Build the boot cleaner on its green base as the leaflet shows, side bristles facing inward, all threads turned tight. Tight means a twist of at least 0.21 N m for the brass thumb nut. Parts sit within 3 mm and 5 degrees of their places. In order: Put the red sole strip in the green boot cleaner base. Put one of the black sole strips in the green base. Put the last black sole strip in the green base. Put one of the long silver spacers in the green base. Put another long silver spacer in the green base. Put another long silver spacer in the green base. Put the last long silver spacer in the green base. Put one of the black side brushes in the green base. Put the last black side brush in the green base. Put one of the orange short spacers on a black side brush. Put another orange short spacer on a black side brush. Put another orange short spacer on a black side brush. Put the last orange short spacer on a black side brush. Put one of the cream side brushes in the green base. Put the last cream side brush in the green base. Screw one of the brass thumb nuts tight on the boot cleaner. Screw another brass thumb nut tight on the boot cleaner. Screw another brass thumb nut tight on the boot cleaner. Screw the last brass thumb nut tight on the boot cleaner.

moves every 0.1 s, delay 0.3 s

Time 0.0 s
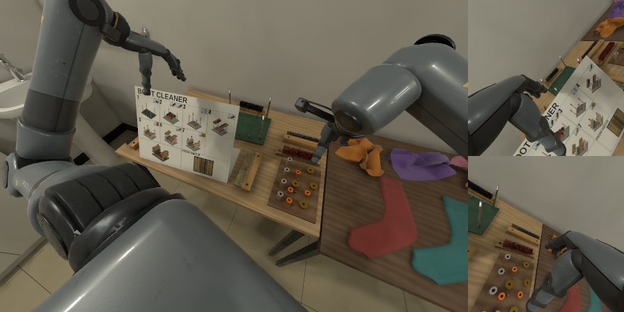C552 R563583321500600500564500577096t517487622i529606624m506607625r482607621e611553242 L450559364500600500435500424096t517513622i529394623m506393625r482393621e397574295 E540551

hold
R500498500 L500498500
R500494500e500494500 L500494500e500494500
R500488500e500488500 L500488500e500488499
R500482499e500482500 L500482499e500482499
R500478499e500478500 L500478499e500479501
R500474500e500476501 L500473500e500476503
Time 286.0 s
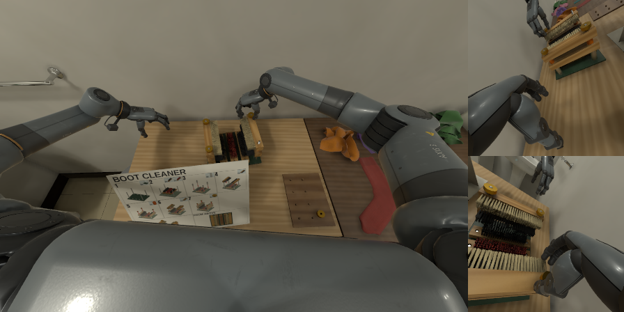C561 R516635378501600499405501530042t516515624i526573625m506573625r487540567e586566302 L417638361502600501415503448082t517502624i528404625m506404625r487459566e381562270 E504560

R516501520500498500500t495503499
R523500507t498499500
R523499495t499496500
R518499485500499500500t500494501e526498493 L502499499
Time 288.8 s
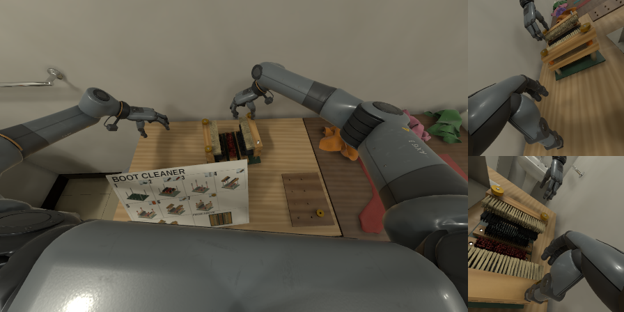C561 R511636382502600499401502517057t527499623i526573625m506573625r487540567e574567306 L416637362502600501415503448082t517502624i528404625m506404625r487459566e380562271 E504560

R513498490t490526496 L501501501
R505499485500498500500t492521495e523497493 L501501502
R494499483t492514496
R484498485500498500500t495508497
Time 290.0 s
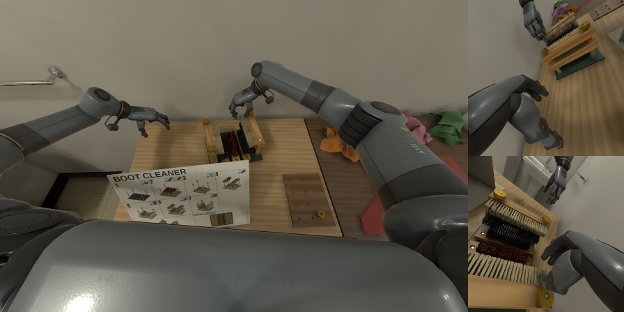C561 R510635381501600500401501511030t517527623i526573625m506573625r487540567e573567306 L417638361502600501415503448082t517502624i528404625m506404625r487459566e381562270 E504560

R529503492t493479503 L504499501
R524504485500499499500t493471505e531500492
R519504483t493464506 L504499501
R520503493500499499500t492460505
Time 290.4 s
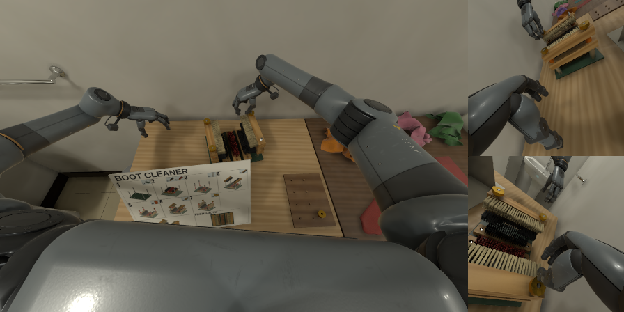C561 R516634384500600500400500508017t521539619i526573625m506573625r487540567e573567306 L418638362503600501415503448082t517502624i528404625m506404625r487459566e382562271 E504560

R516503503t496482500
R506501505t502505499 L497501500
R499500503500499499500t504514500 L494501498
R498500501t503513500m500495499 L496500497
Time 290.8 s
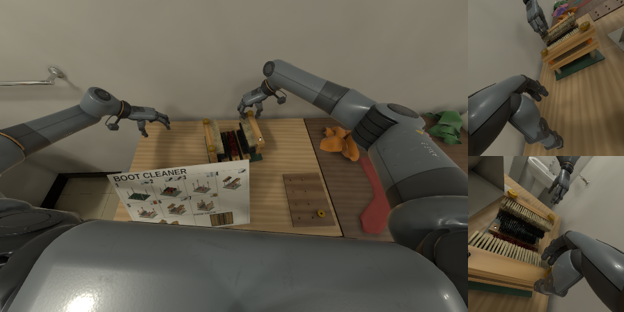C561 R521635379501600500400501506046t514511625i526573625m506573625r487540567e582567304 L417638362503600501415503448082t517502624i528404625m506404625r487459566e381562271 E504560

Rm500496499
Rm500499500 L502498500t500498500i500502500m500503500
L504493502t500495500i500504500m500505500
R501500500 L506486502
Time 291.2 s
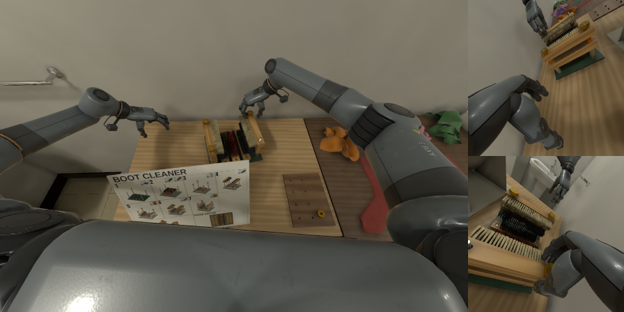C561 R522635380501600500400501505040t516517624i526573625m506574625r487540567e581567304 L417638361503600501415503448082t517502624i528404625m506404625r487459566e382561270 E504560

R502499499m500499499 L511477503t500496500i500504500m500505500
L516470503t500496500i500504500m500505500
L522469502500501500500t500496500i500504500m500505500
L527473500500503500500t500496500i500504500m500505500
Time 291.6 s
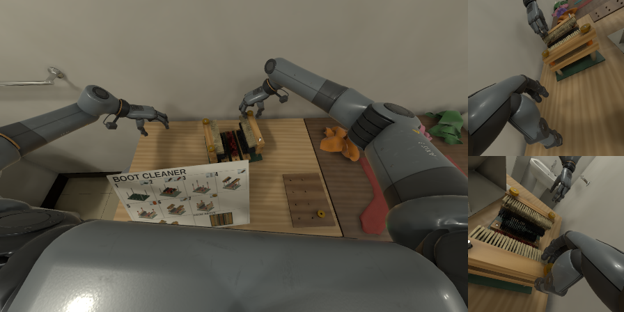C561 R522635380501600500400501505037t517520624i526573625m506573625r487540567e580567304 L418635361502600501415503448074t517498624i528408625m506408625r487459566e381560270 E504560

R500500500 L533482497500504500500t500496500i500504500m500505500
L536491495500505500500t500496500i500504500m500505500
Rm500497500 L538497494500506500500t500496500i500504500m500505500
L539499494500506500500t500496500i500504500m500505500
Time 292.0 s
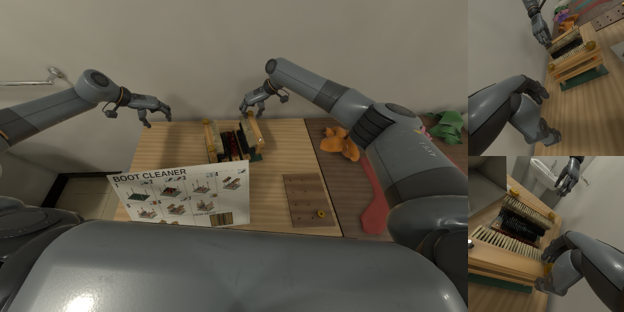C561 R523635380501600500400501505037t517520624i526573625m506574625r487540567e581567304 L427623362502600501414503450065t517494624i527412625m506414625r487459566e380554271 E504560

L539500493500506500500t500496500i500505500m500505500
Rm500497499 L539500493500506499500t500496500i500505500m500505500
L539500493500506499500t500496500i500505500m500505500
L539500493500507500500t500496500i500505500m500505500
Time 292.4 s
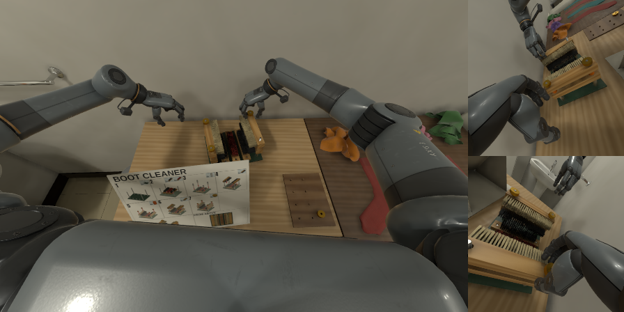C561 R523635380501600500400501505037t517520624i526573625m506574625r487540567e581567304 L443620360502600501410502457055t517490624i527417625m506420625r487459566e382555275 E504560

L539500493500507500500t500496500i500505500m500505500
L538502493500506500500t500496500i499506500m500505500
L532505494500505500500t500496500i499506500m500505500
L525510496500504500500t500495500i499506500m500505500
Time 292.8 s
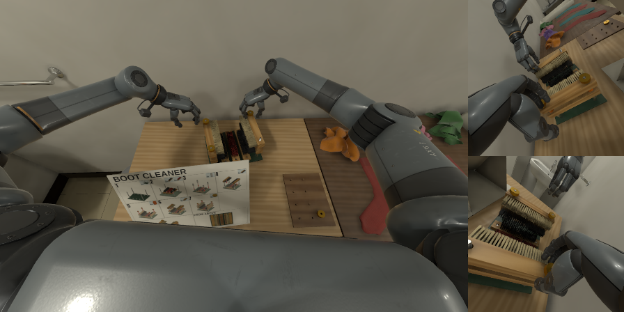C561 R523635380501600500400501505037t517520624i526573625m506573625r487540567e581567304 L459620357502600501406502466044t517485624i526423625m506426625r487459566e386557281 E504560

L517513497t500495500i499506500m500505500
L510514498500501500500t500495500i499506500m500505500
Rm500496499 L505516499500501500500t500495500i499506500m500505500
L504517499t500495500i499506500m500505500
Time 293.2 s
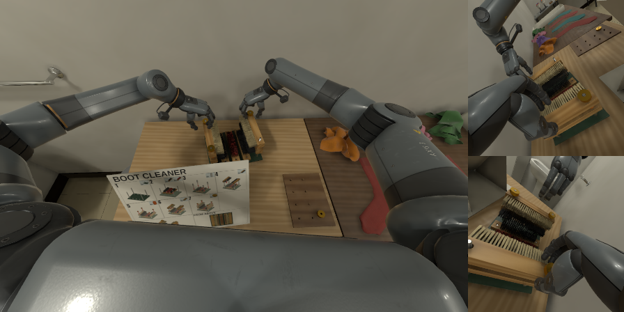C561 R522635380501600500400501505037t517520624i526573625m506574625r487540567e581567304 L473623354502600500404502473033t517481624i526430625m506432625r487459566e390561287 E504560

L502515499t500495500i499506500m500506500
L500513499t500495500i499506500m500505500
Lt500494500
L500502500t500494500
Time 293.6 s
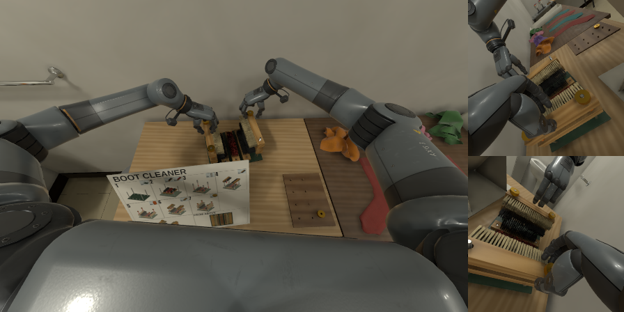C561 R523635380501600500400501505037t517520624i526573625m506574625r487540567e581567304 L476629354502600500403502474020t517475624i525437625m506438625r487459566e393564289 E504560

Lt500494500
Lt500498500m500501500
Rm500496499 L501500500t500495499i500503499m500503499r500500499
L501502500t500497500i500500499m500501500r500501500
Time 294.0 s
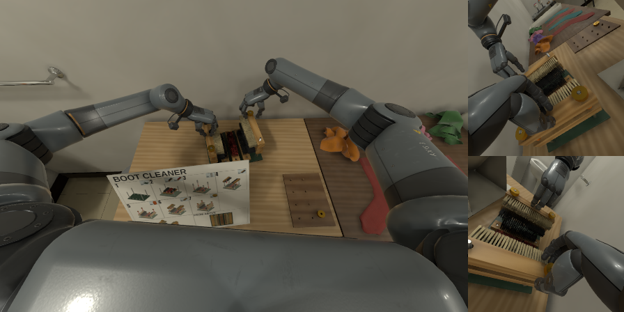C561 R523635380501600500400501505037t517520624i526573625m506573625r487540567e581567304 L476633353502600500403502474009t517468624i524443625m506443625r487459566e393566288 E504560

L500505500
L500507499m500499500r500500501
L500508499i500499501m500499500
L500509499t499500500
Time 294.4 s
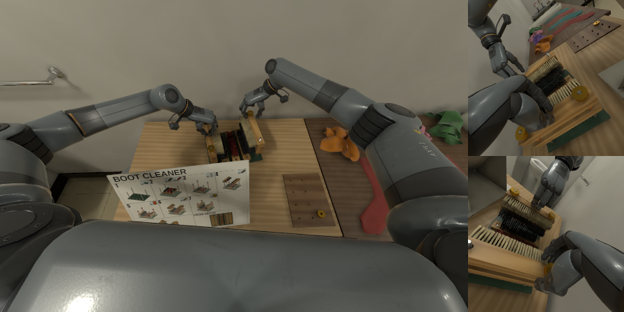C561 R523635380501600500400501505037t517520624i526573625m506573625r487540567e581567304 L477633354502600500403502474002t517463623i524445624m506445624r487459566e393566289 E504560

hold
L500510500
Rm500496499
hold
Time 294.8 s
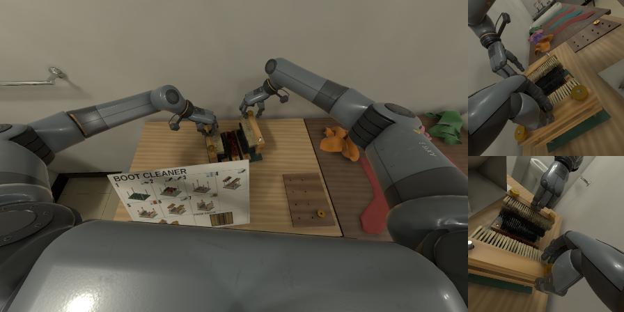C561 R523635380501600500400501505037t517520624i526573625m506573625r487540567e581567304 L477634354502600501403502474003t517463624i524443625m506444625r487460567e393567289 E504560

hold
L500509500
Li500500499
Lt500500499
hold
R500501503
R494501511500500501500 Li500498501
R488502516 L500509500t500495499i500501500m500502499r500500499
R485502507 Lt501490497i500503499m500504498r500500497
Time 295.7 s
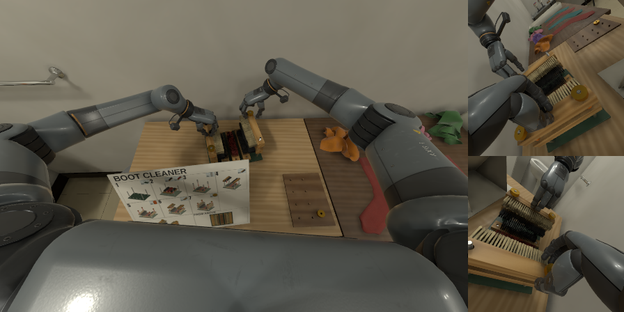C561 R522635380501600500400501505037t517520624i526573625m506573625r487540567e581567304 L477634354502600500403502474003t517463623i524444624m506444625r487460567e394567290 E504560

R485502493m500502501 Lt502485496i500505498m500506497
R483501490t501504499m500503501 Lt501487496r500500497
R478501495500500501500t502507499 Li500502499r500500497
R476501507t501510499m500502500 L500509499t501495499i500501500m500501500r500500497
